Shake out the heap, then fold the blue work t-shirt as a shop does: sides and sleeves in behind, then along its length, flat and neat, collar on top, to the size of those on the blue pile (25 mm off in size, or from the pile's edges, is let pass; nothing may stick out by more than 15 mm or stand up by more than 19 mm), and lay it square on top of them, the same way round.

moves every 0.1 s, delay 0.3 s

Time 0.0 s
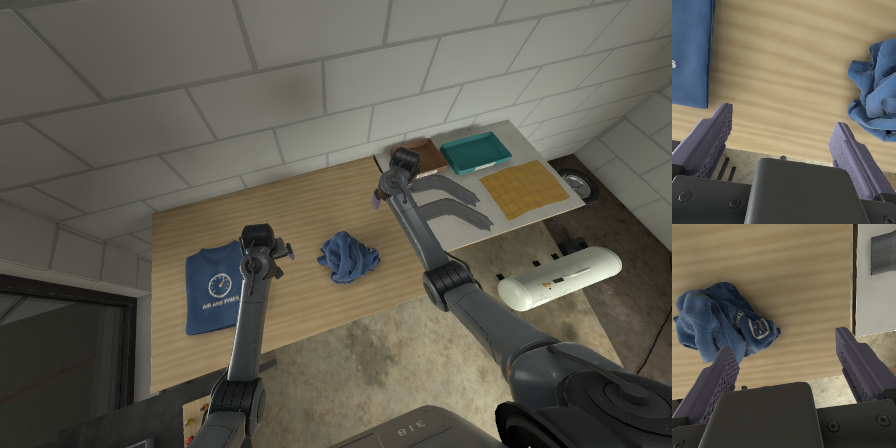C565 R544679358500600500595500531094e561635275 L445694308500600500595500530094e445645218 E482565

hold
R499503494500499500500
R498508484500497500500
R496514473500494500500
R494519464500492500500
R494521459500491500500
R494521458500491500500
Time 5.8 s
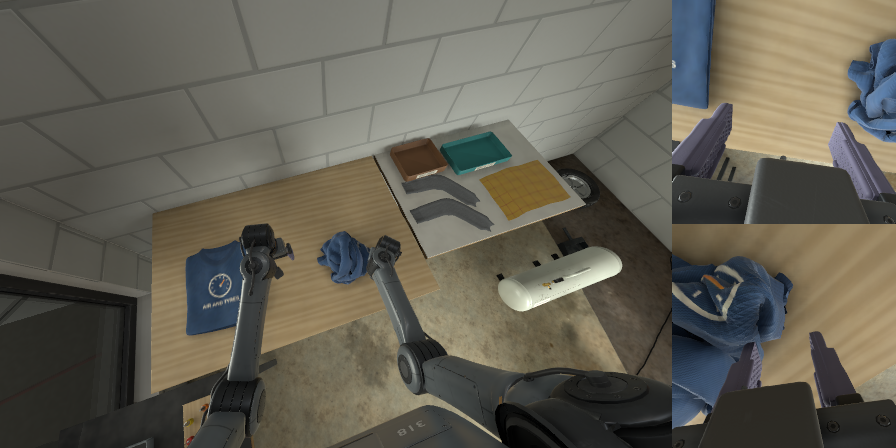C565 R539736315500600499596500471048e544648234 L445694308500600500595500530094e445645218 E482565

R500505500
R500505501500500500496
R499506501
R499506500
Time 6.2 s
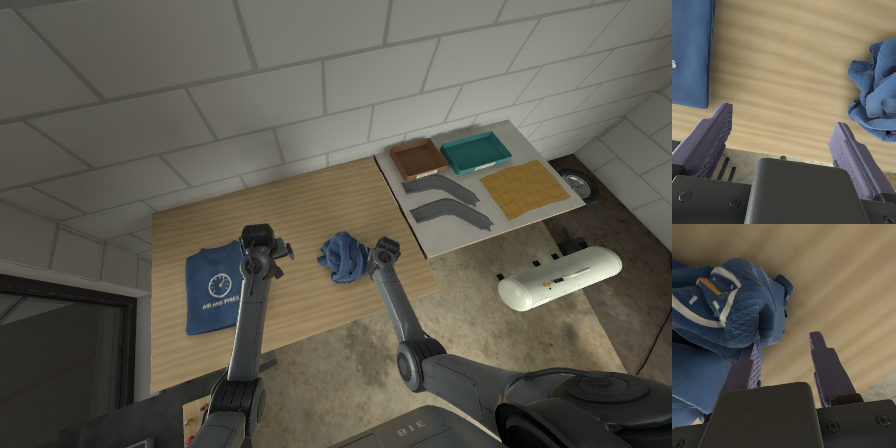C565 R539739315499600499596500471048e544648235 L445693308500600500595500530094e445645218 E482565

R500506500e504501500
R500506500e505501500
R501505500e503500501
R500505500
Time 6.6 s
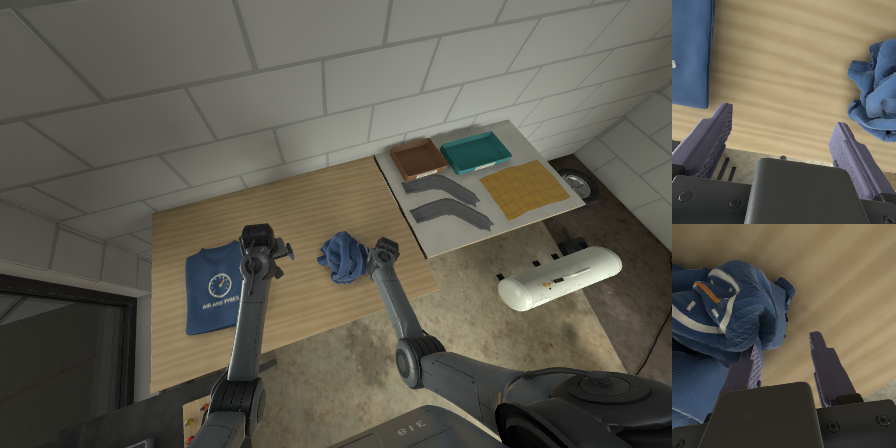C565 R539741315499600499596500471044e544647236 L445693308500600500595500530094e445645218 E482565

R500506500
R500506500
R500506500
R500506500
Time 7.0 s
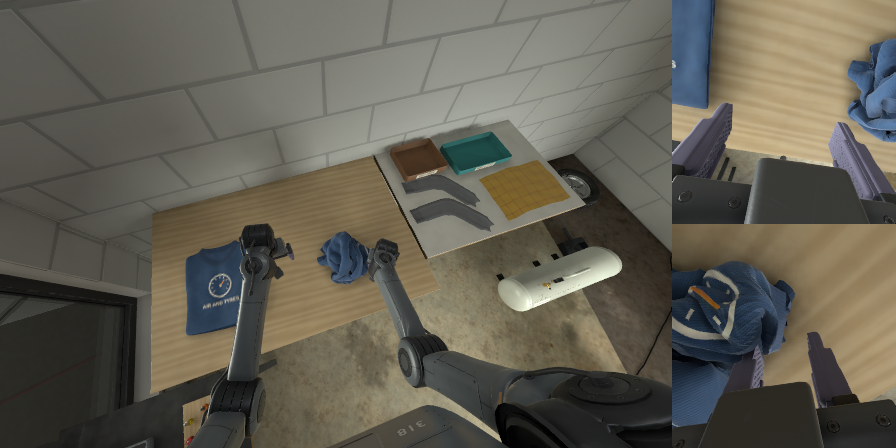C565 R539744315499600499596500471044e544648237 L445694308500600500595500530094e445645218 E482565

R499506500
R500506500
R500506499
R500506499
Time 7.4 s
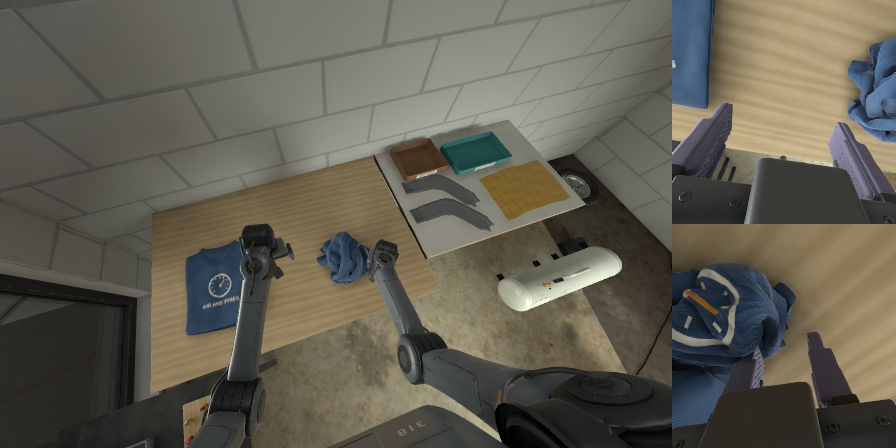C565 R539746315499600499596501471044e544647239 L445694308500600500595500530094e445645218 E482565

R500507499
R500507499
R501507499
R500499499
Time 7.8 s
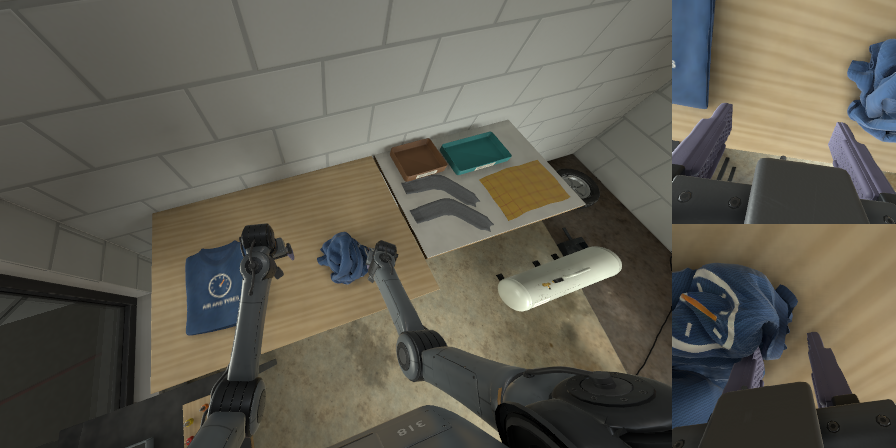C565 R539749315499600500596501471044e544647240 L445694308500600500595500530094e445645218 E482565

hold
hold
R501501500
hold
